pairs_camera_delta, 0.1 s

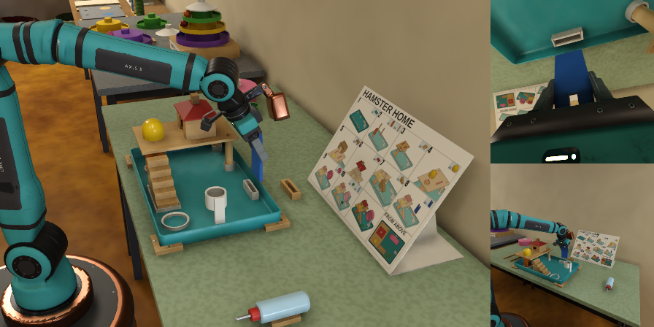R 34 -34 1315, 41 72 56, -33 -45 83, 59. Base. Camera 739, 0 -88 -48

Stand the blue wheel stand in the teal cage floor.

position x=-16 y=+16 z=+7 rotation rx=-0.1 ry=-0.2 rz=+0.3 grip=-13 | base forward=+0 left=+0 turn_left=+0.0
